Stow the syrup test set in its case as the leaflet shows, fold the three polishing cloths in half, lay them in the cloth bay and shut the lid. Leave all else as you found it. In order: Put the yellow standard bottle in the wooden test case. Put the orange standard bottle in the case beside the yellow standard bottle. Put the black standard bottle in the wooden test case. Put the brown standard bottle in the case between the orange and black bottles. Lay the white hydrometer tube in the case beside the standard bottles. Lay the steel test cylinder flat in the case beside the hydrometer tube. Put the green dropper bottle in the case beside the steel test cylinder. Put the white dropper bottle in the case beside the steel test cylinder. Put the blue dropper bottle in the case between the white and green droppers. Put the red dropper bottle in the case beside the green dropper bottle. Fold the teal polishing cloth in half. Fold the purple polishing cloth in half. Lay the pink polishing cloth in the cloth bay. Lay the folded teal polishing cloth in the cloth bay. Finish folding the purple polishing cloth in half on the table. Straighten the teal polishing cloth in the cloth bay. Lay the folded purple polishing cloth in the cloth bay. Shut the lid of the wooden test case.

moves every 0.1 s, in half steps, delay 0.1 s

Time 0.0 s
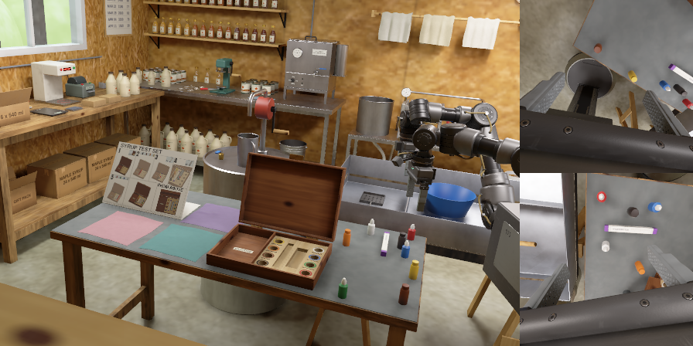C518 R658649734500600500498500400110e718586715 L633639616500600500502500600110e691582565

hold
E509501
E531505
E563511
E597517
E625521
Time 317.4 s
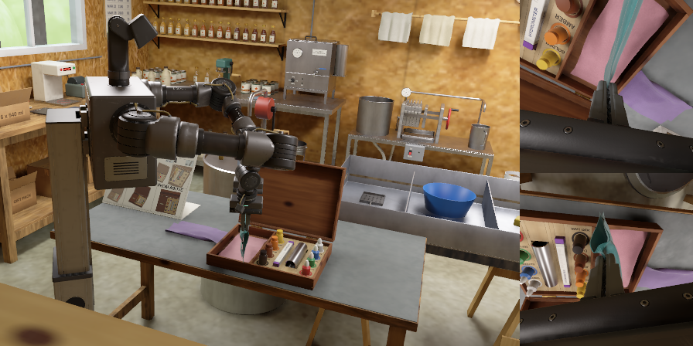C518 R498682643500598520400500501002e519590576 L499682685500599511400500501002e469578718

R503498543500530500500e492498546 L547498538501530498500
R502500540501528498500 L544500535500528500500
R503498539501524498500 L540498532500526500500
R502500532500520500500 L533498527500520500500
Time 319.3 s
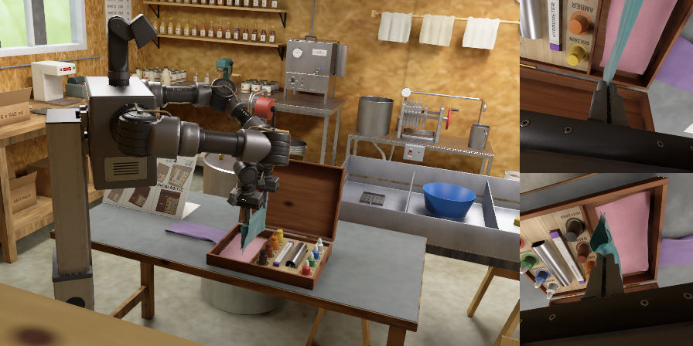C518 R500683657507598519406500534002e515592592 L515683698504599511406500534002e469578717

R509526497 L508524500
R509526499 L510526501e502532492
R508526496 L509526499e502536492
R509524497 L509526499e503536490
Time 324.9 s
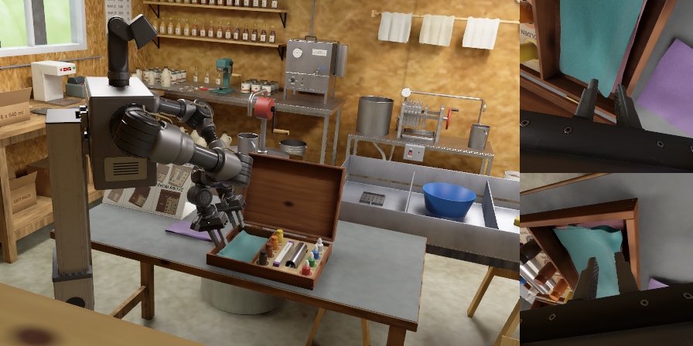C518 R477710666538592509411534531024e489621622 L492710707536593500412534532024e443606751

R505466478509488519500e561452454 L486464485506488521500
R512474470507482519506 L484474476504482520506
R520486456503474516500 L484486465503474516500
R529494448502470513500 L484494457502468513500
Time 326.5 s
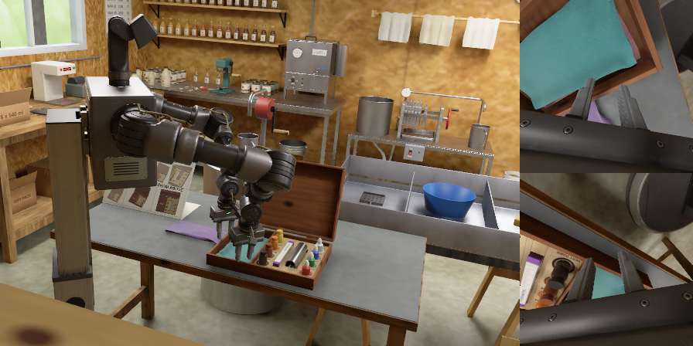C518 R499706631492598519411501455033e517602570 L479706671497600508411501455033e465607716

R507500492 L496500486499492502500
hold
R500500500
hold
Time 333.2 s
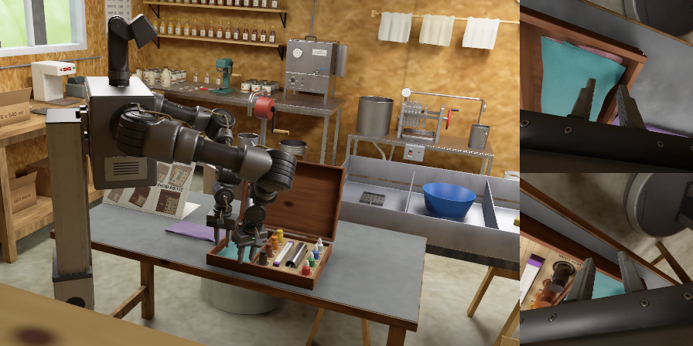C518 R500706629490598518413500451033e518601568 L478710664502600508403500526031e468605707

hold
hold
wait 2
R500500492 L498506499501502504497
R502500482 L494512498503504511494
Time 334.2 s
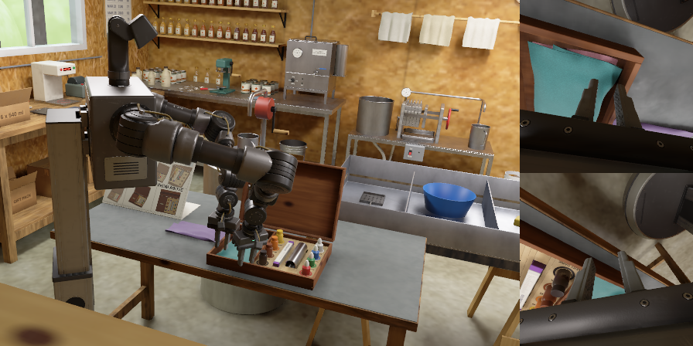C518 R500706625490598518413500451033e518601563 L477714664492599510405489530024e469607703

R502500482 L494522500502506513500e493528481
R500500492 L496520501e492530491
L497520503499500502500e492524500
L499520502
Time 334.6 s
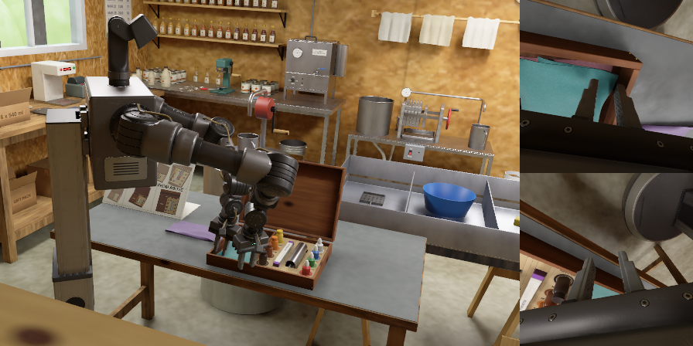C518 R501706620490598518413500451033e518601559 L475718664483598512408480534024e468613699

L500516500
L501512498
L501506498
L503504499
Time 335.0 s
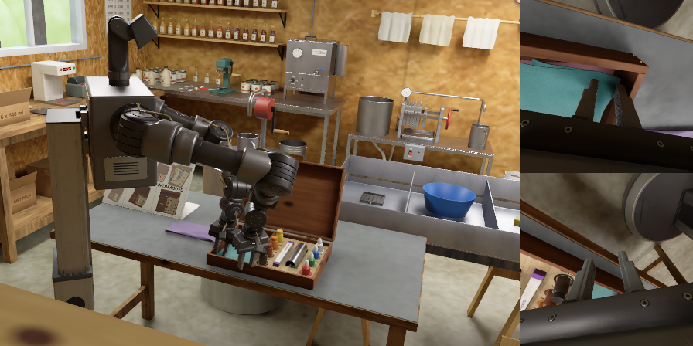C518 R501706620490598518413500451033e518601559 L475722664482598512408479534024e467615698

L506502500
L507502498
L509502497
L508502496501500498503
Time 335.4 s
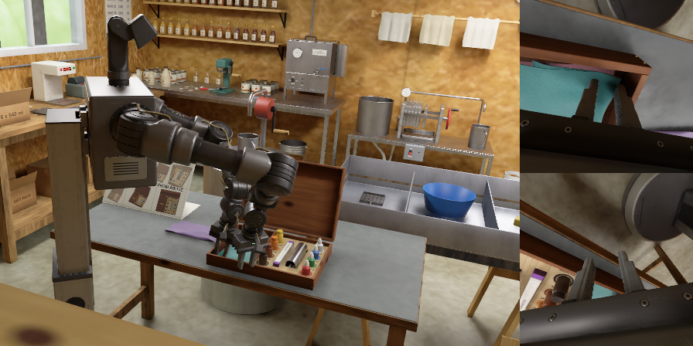C518 R500706620490598518413500451033e518601559 L476722664482598512408479534024e467615697

L504502499499500496500
L500502500498500493506
L497502501496500492500
L497504501497500491500
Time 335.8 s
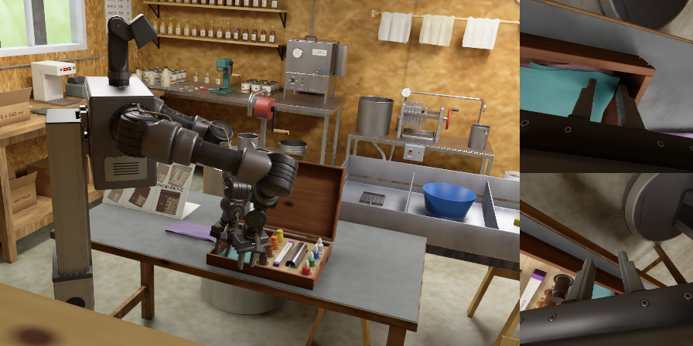C518 R500706620490598518413500451033e518601559 L477722663485598511408482534030e467615698

L497502501498500493500
L496502501497500495500
L497502501499500497500
hold
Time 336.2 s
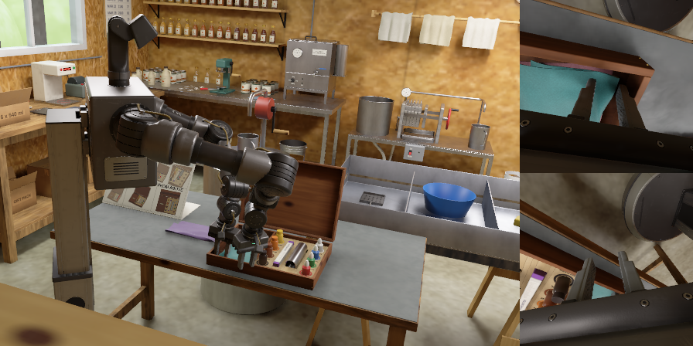C518 R501706620490598518413500451033e518601559 L477722663490599509407487534030e466615701

hold
L500498500
L500492500
L500482500
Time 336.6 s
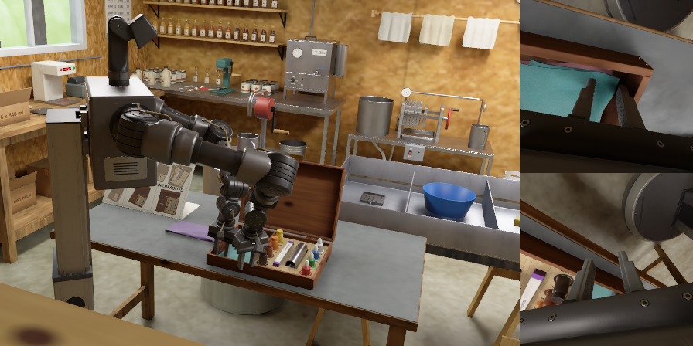C518 R501706620490598518413500451033e518601559 L476722663490599509407488534030e466615702

L502474501
L503468499500498500500
L503468499500496500500
L502472501501490498500
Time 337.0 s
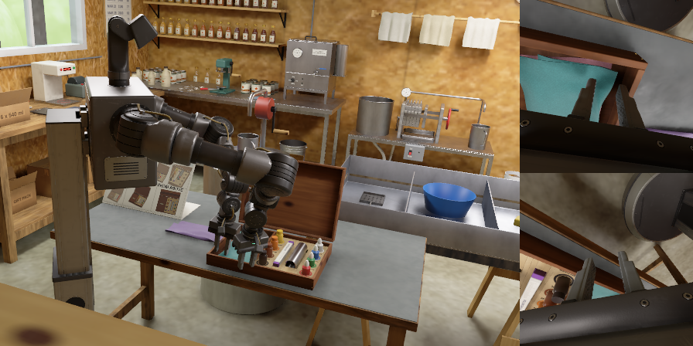C518 R501706620490598518413500451033e518601559 L477717663490599509407488534030e467612703

L501478503501484498500
L503486505501478496500
L501490504501476496503
L500492506501474496500
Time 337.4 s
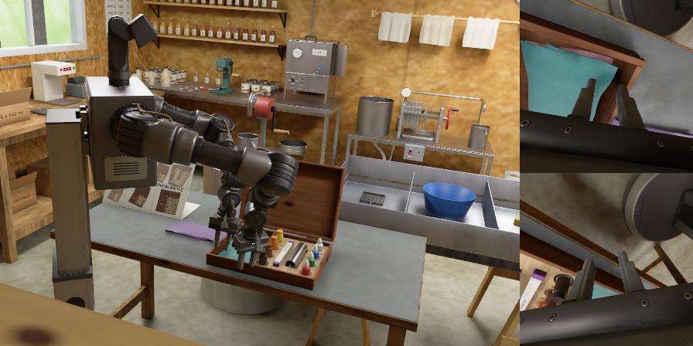C518 R501706620490598518413500451033e518601559 L477713664491599508403490522030e467610705

L500492506501472496500
L500492506501472496500
L501490504503472497500
L501490504503472497500
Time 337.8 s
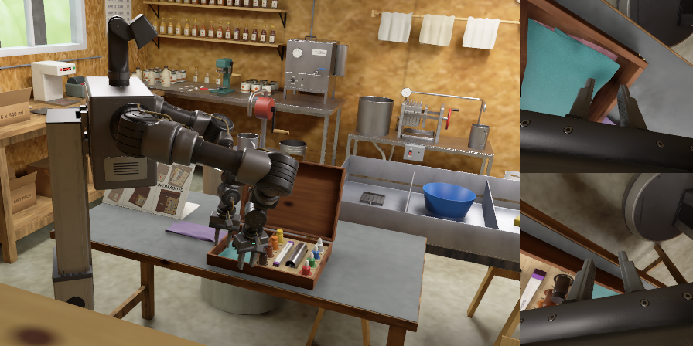C518 R501706620490598518413500451033e518601559 L477711665492599508400492503033e467610708

L501490504501472496500
L500492506501472496500
L500492506501472496500e499496510
L500492506501472496500
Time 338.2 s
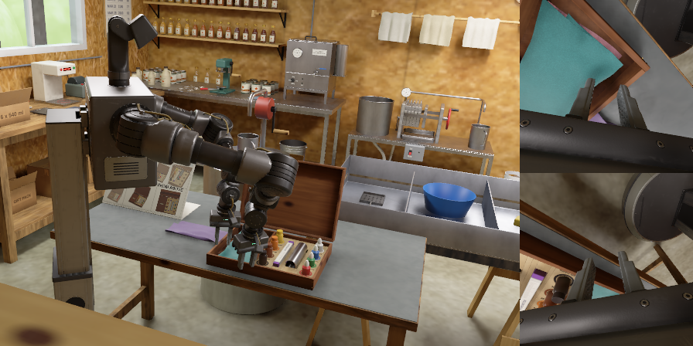C518 R501706620490598518413500451033e518601559 L478709666493599508402495484033e466611710

L501492504501474496500
L501490504501472496500
L501490504501474496500e503488505
L502492507501474496500
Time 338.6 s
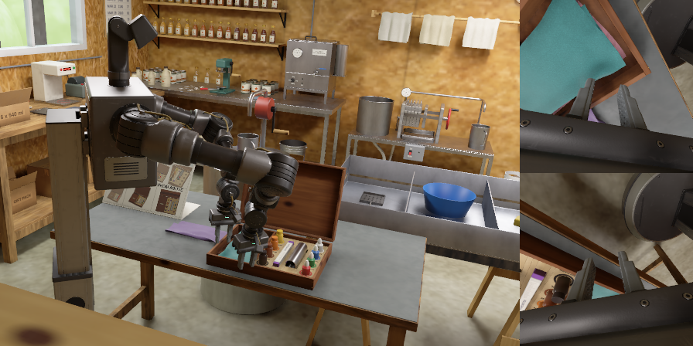C518 R501706620490598518413500451033e518601559 L478708667495600507406498465033e466610712

L503492505501476496500
L499496504501482498500
L499496502501488498500
hold
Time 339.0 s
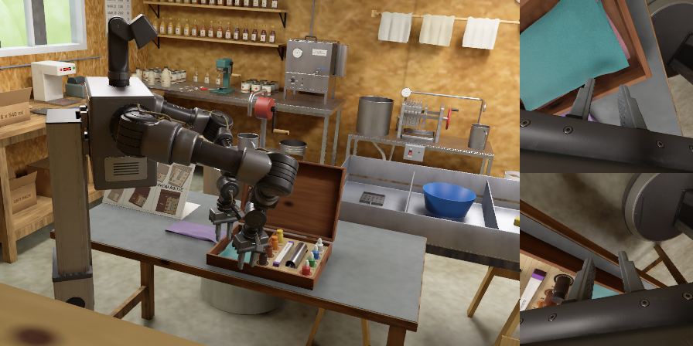C518 R501706620490598518413500451033e518601559 L478706668496600507412500453033e466609714

hold
L500500500
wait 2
B500500503
B500500511
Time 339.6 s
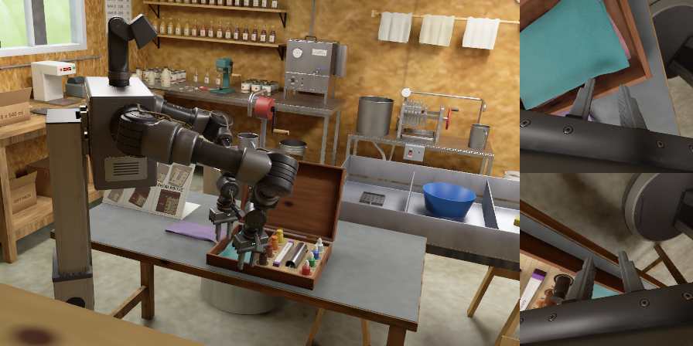C518 R501706620490598518413500451033e518601559 L478706668496600507413500451033e465609714

B500500524
B500500538
L498500506 B500500549
B500500559
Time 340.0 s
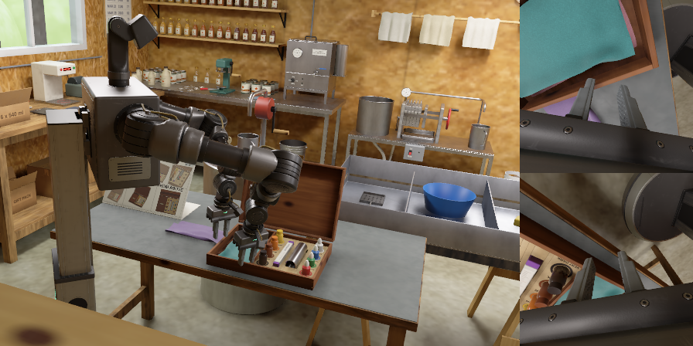C518 R500706629488598518417500444033e521601567 L474706675495600507417500444033e460609718

R498498504 B500500568
B500500574
R499498502500498500500 B500500578
L497500501 B500500579
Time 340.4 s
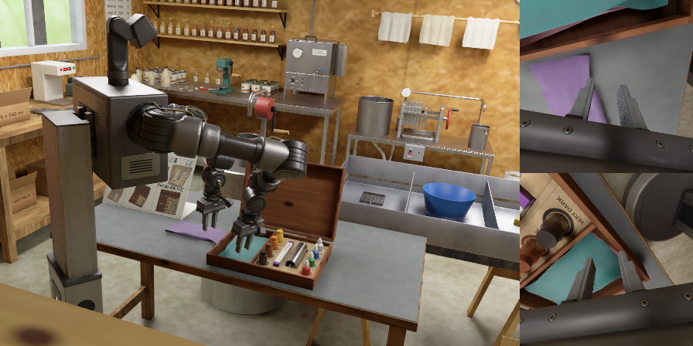C518 R496706652485598515430500429033e528601594 L461706692494600506430500429033e439609731

B500500579
B500500578
B500500573
R499500499 B500500566
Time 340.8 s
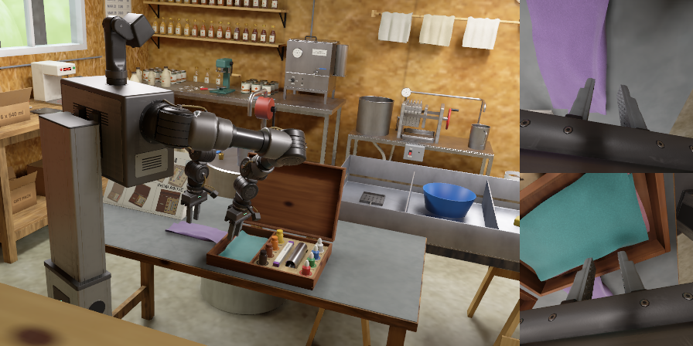C518 R485706676482598511449500414033e530601627 L442706707493600504448500414033e412609740

B500500558
B500500548
L503500498 B500500537
B500500525
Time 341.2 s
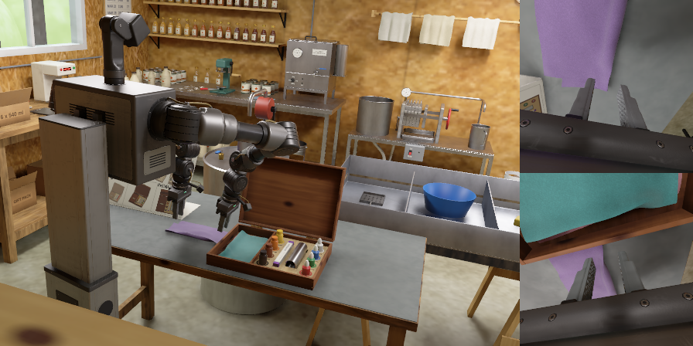C518 R475706691481598507463500407033e527601652 L427706715492600503463500407033e390609743

R503500498 B500500512
R502500496500502500500 L503498498
R502500496
hold
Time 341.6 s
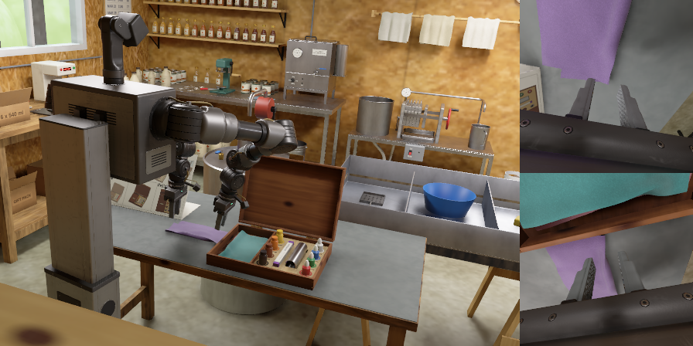C518 R472706694480598507466500406033e525601658 L424706716492600503466500406033e385609743

hold
hold
R497502502 L499504506500496500500
R495508503 L497508511499492498500
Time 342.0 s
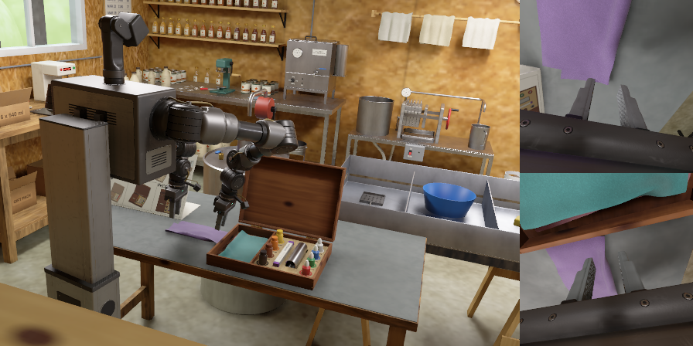C518 R473706694480598507465500406033e525601658 L424706716492600503466500406033e385609743

R492514505502500499500 L494514520498486497500
R488520507 L490520530497482495497
R485524510501500497500 L488526541497476495500
R483528511501500497500 L487528544497474495500
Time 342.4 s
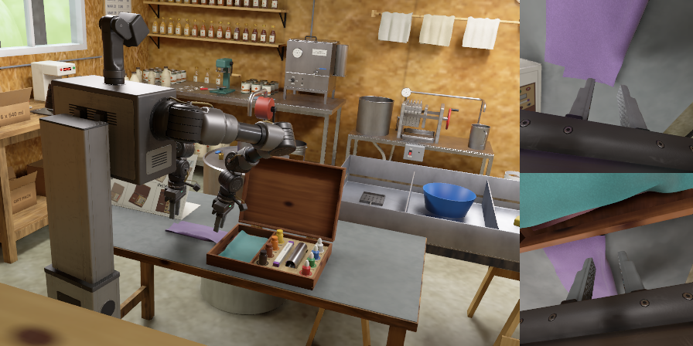C518 R471709695481598508465501406033e524603659 L423709720494600501476499403033e381611744

R481528512 L487528544497474495496
R483528511503500498503 L489528542497474495497
R485526510 L492526540497474495500
R486524509503500498500 L491524534497476495500
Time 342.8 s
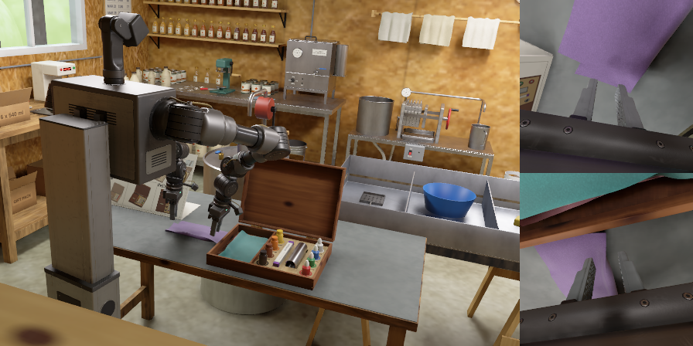C518 R467715697482598509466502406033e520608662 L421715729497600498494497400027e374614747

R490518506 L493518526498482497500
R493512504 L495510518499490498500
L498504508501496497500
L499502503
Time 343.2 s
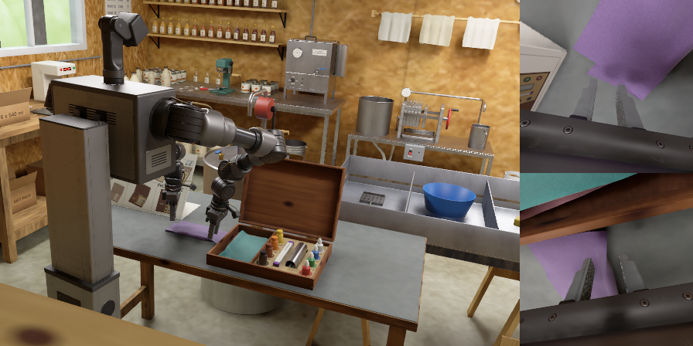C518 R466718698483598510466503406036e517611663 L420718734500600496504496400027e370617747

hold
hold
R500504500 L499504498
R500510500 L502510499498498501500
R500518500 L502518499
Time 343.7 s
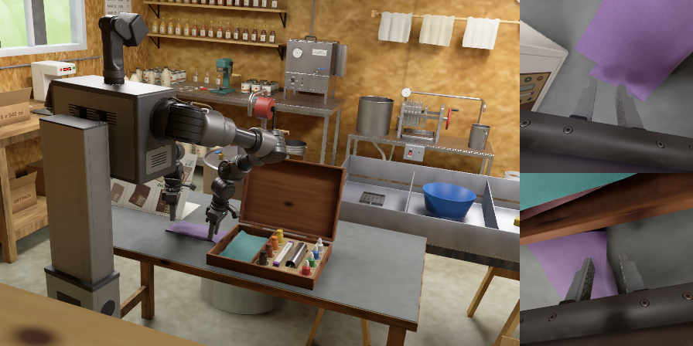C518 R466718698483598510466503406036e517611663 L420719734501600496505496400027e369617748

R500522500 L503522498500496500500
R500524500 L502524499
R500522500 L503524501
R499518498 L502520499500498500500
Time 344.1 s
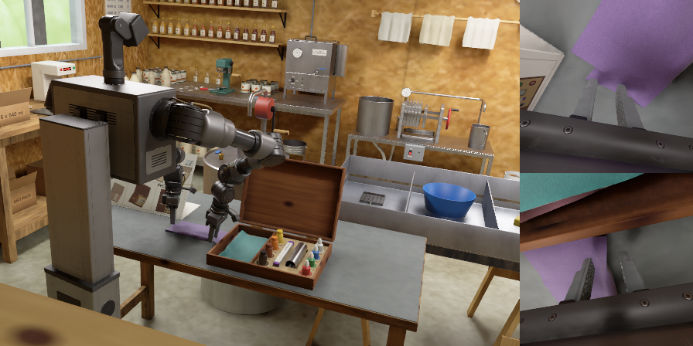C518 R466722698483598510466503406036e516614663 L420723734500600496507496400027e370620746

R499516498e492506505 L502516499
R500510500e493502507 L502510499
R499506503e495502503 L500508500
R500504500 L500506500500500500497
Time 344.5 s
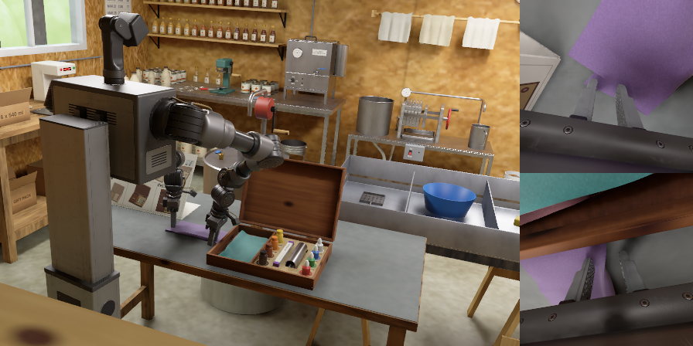C518 R466726698483598510466503406036e514616664 L421726734500600496508496400027e371622744

hold
hold
L500506500500500500490
hold
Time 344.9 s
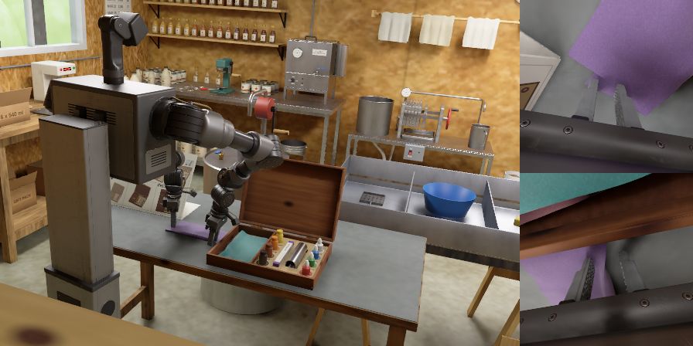C518 R465726698483598510466504406036e514616663 L421726734500600496508496400024e371622744

L497506499500500500509
hold
hold
hold
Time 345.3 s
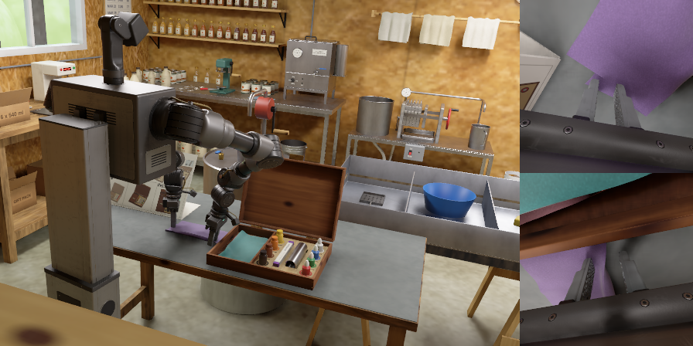C518 R465726698483598510466504406036e514616663 L421726734501600497508497400026e371622744

L497506499498508501505
L496506498498516501508
L495506496500518500500
L495506496500518500504
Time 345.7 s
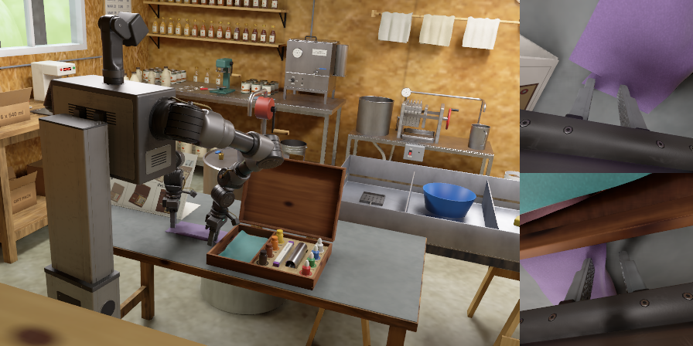C518 R465726698483598510466504406036e514616663 L420726734500600496504496400033e371622744

L495506496500516500500
L495506496500516500504e506494501
L494506494500514500500
L495506496498512501505
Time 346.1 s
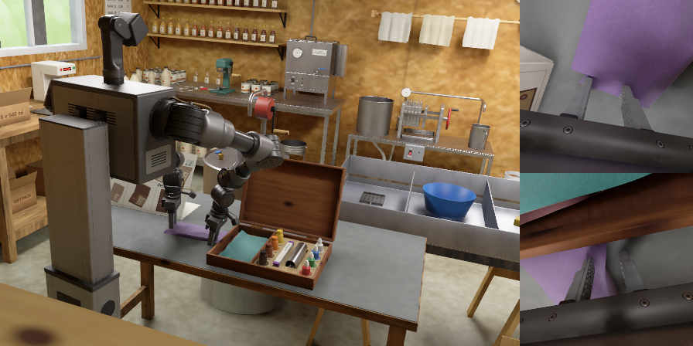C518 R465726698483598510466504406036e514616663 L420726733500600498492498400041e371621745

L494506494498512501500
L495506496499512503504
L494506494501510502500
L494506494500508500504
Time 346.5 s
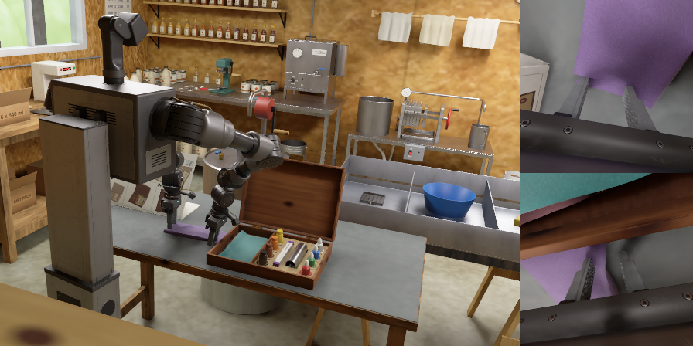C518 R465726698483598510466504406036e514616663 L419726732500600498484498401049e372620745

L494506494498508501500
L494506494498508501505
L494506494498508501500
L494506494500508500500
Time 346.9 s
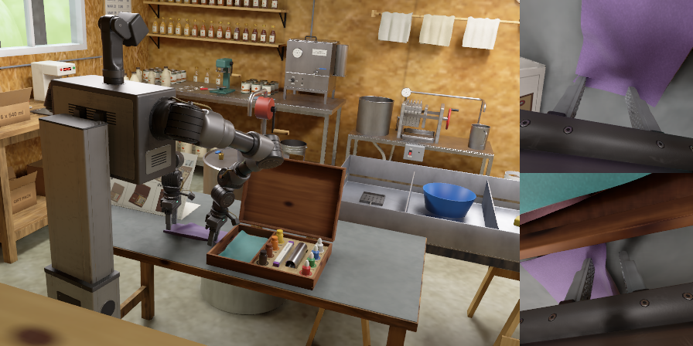C518 R465726698483598510466504406036e514616663 L419726731500600498478498402058e372620745

hold
hold
hold
R500498500 L497502499
R500492500 L497496499
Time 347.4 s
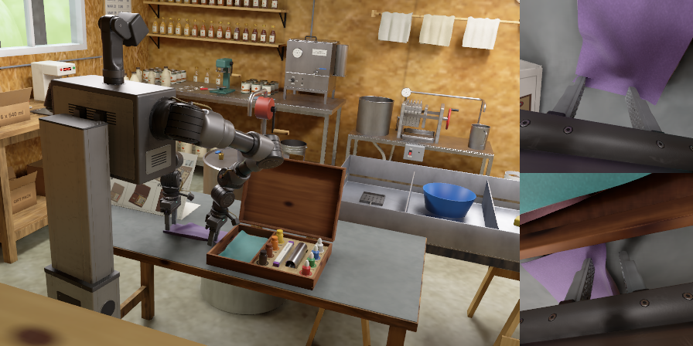C518 R465726698483598510466504406036e514616663 L418726730500600498475498403058e371619745

R500482500 L499486498
R501472497499504498500 L500478496501502502496
R501466494499508498500 L503474486502502503497
R501464490496512498500 L507476477502504503497
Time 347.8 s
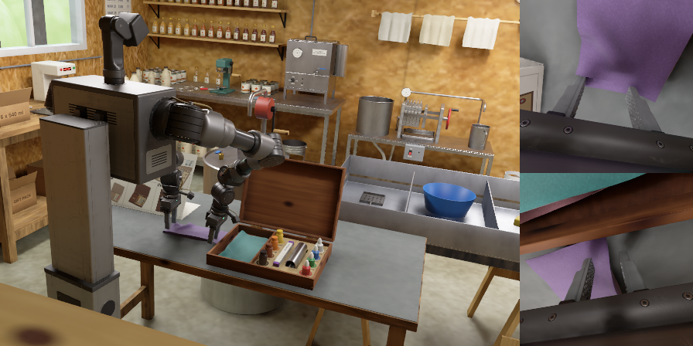C518 R466723698484598510465503406036e516614663 L418724730500600498475498403054e371618746

R503466489496516498500 L510480468503504505500
R503470486495518496500 L512486462505506504492
R504474483495520496500 L513488456505506504500
R501472483495522496500 L513490456506506506497
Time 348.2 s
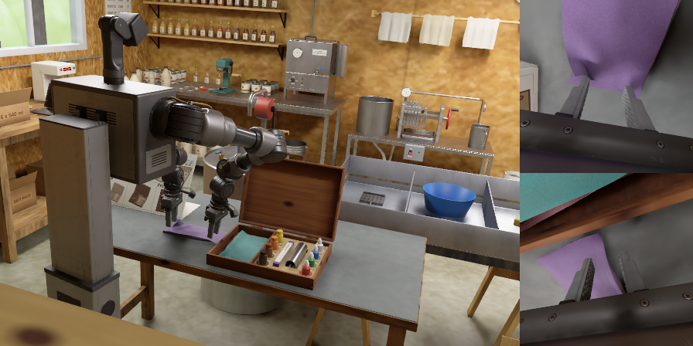C518 R466716696486599509455502410036e518610663 L420720724497600501472500404047e376617745

R501472483495524496500e507480503 L514490455506506506500
R503474482495522496500 L513490456506506506497
R507478481493524497500 L510492460503506505500e540496477
R509480480494526499500 L509494469503504505500
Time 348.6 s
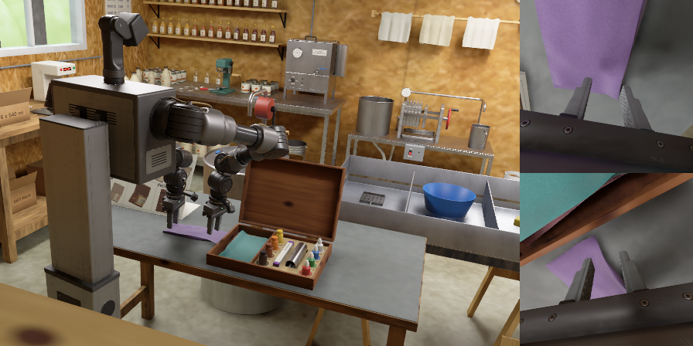C518 R466710693490599508442501418036e519607663 L423718716494600505468503405041e383617740

R510488475494530499500 L508496479
R515494472494532499500 L506496487501502502500
R514500470493534500500
R517500470493536500500
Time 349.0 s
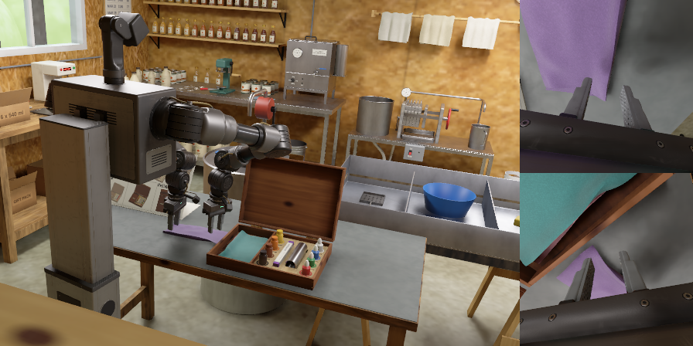C518 R469707688493600506427499432036e521606661 L424717711491599507466503406041e388616737

R517502468493538500500
R519502469494536499500
R519502469496536500500e517500478
R517502468494536502500
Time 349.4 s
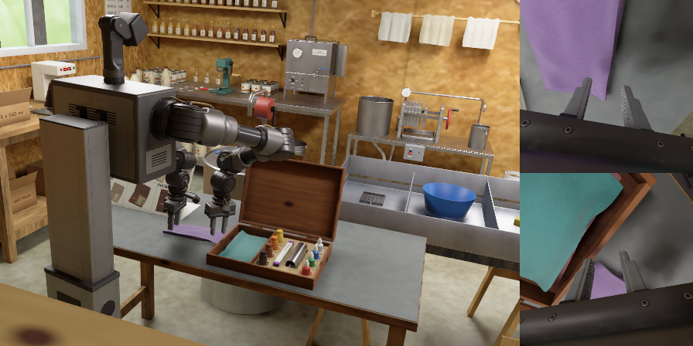C518 R472708682494600503412496452036e524607657 L424717711491599507465503406041e389616737

R519502467493536500500
R517502468493536500500
R517502468493536500500
R519502469494536502500
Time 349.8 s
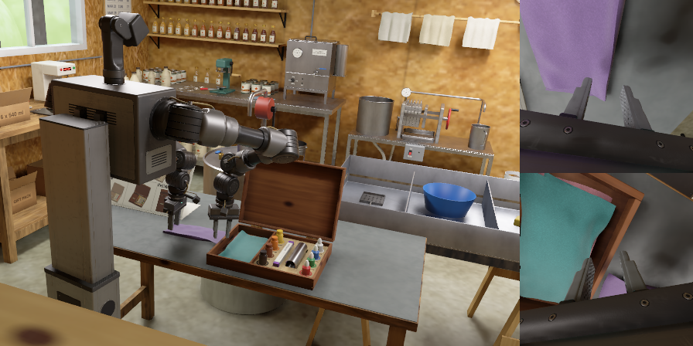C518 R476708676494600500403494476036e527607652 L424716711491599507465503406041e389616737

R517502470496536500500
R517502470494538499500
R516502469493536500500
R517502468493536500500e516496473
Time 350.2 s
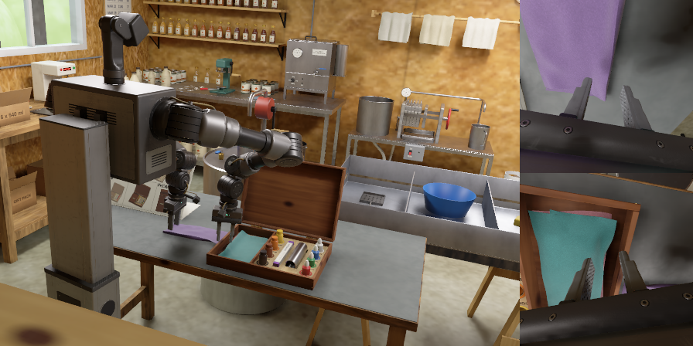C518 R479708669494600498400494501036e531608646 L424716711491599507465503406041e389616737

R517502468494536502500
R519500469496536500500
R517502468493536500500
R517502468493534500500
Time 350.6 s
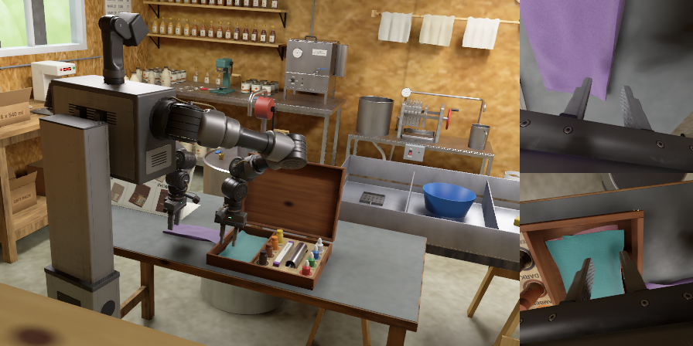C518 R483709663493600495404494527036e534608640 L424717711491599507465503406041e389616737

R517506470496530500500
R519510469497526499500
R520514471497516499500
R518514472497508499500
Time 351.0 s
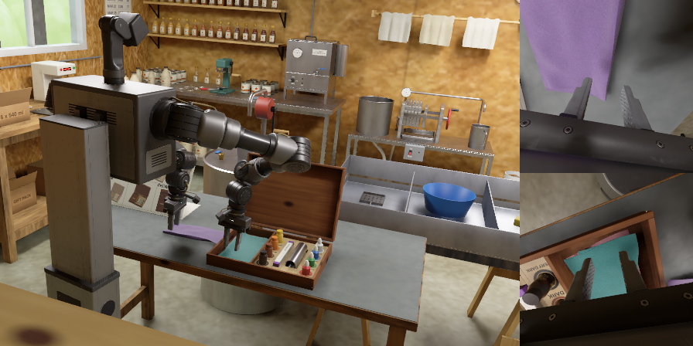C518 R487710657491599494412495547036e536609633 L424717711491599507465503406041e389616737

R514512481
R509508487
R504504495
hold
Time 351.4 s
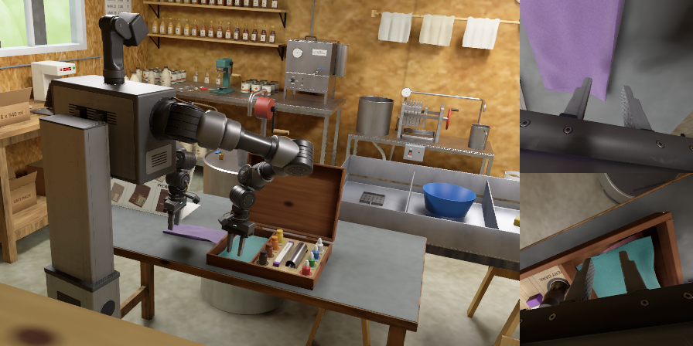C518 R490712653491599493413496550036e538610628 L424716711491599507465503406041e389616737

hold
R501504502
R501508502
R504514502499500498500
